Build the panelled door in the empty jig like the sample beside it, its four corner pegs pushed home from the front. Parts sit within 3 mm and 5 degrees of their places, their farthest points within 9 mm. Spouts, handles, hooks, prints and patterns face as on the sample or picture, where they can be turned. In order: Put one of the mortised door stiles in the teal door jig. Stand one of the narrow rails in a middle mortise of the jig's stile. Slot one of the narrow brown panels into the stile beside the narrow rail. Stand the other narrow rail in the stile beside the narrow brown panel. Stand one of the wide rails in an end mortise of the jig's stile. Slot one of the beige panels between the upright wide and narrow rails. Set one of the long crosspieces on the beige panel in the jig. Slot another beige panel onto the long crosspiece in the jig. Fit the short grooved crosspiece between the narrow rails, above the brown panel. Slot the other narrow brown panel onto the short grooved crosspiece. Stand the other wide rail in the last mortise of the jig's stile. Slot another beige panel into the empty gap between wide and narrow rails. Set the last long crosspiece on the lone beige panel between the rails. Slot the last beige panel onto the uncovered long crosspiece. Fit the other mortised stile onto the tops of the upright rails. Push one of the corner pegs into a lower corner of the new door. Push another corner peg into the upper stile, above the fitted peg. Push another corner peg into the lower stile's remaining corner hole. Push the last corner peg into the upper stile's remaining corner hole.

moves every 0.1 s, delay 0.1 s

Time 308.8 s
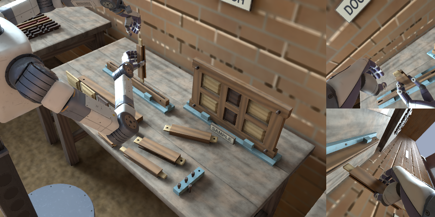C541 R467727590569517570428512569029t515524624i521569625m504567625r488565622l472566609e460714459 L460693599500600500429500430019t515470624i521436625m504436625r488435622l473433610e361655600

R500502499500499500500
R500504499
R500506499
R500507499501499500500
R500507499
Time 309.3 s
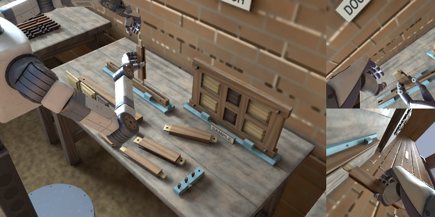C541 R467728589569517571427512568029t515524624i522568625m505567625r488565622l472566609e460714458 L460693599500600500429500430019t515470624i521436625m504436625r488435622l473433610e361655600

R500507499
R500507500
R500508500t500518495r500496499
hold
hold
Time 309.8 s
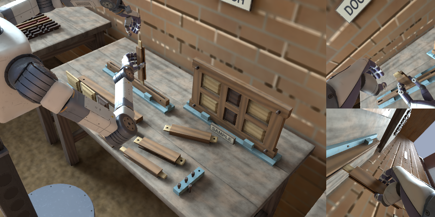C541 R467730590568515572427511567029t514524624i521568625m505567625r487565622l472566609e458715458 L459693599500600500429500430019t515470624i521436625m504436625r488435622l473433610e361655600

hold
R501505499
R501503499
R501500499
R501496500t502519495l502498500
R500494500
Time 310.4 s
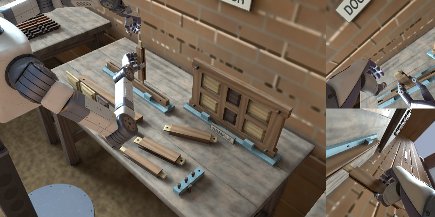C541 R467729589568516571427511567029t514524624i521568625m505567625r487565622l472566609e459715458 L460693599500600500429500430019t515470624i521436625m504436625r488435622l473433610e361655600

R500494500
R500496500
R500498500
hold
hold
R500501500501501499500
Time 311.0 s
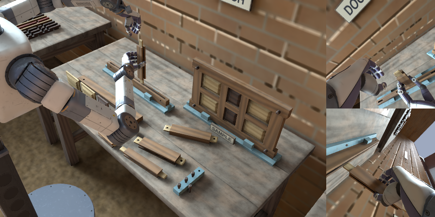C541 R467728590568516571427511567029t516524624i522568625m505567625r488565622l473565610e460714458 L460693599500600500429500430019t515470624i521436625m504436625r488435622l473433610e361655600

R500502501502502499500
R500502501502501499500
hold
hold
hold
R500501499
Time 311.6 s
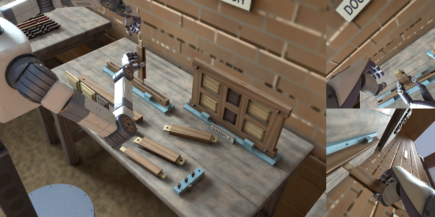C541 R467728590569514571428511568029t516524624i522568625m505567625r488565622l473565610e457716458 L460693599500600500429500430019t515470624i521436625m504436625r488435622l473433610e361655600

R499503499500501499500
R499505500
R499506500
R500506500
R500505500
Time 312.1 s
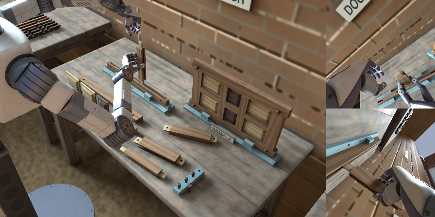C541 R467730590570513570429511569029t516524624i522568625m505567625r488565622l473565610e456718458 L460693599500600500429500430019t515470624i521436625m504436625r488435622l473433610e361655600

R500504500
hold
hold
hold
hold
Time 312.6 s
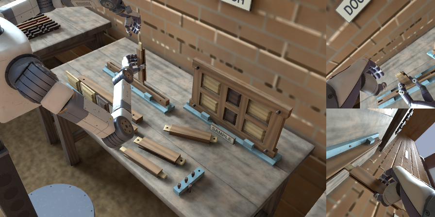C541 R467731590570513570429511569029t516524624i522568625m505567625r488565622l473565610e455718458 L460693599500600500429500430019t515470624i521436625m504436625r488435622l473433610e361655600

L504501496
L510504490
L519509480
L524514475
L520518479
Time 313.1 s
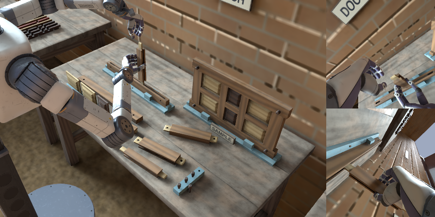C541 R467731590570513570429511569029t516524624i522568625m505567625r488565622l473565610e455718458 L464695594500600500429500430019t515470624i521436625m504436625r488435622l473433610e365656598

L511521488t500495500i500504500m500504500r500506500l500506500
Rt499518496i499491498m499497500l500499499 L503523496e502507498
L500521500i500504500m500504500r500506500l500506500e499506500
L500514501t500496500i500504500m500504500r500506500l500506500e499505500
L500506500t500496500i500504500m500504500r500506500l500506500
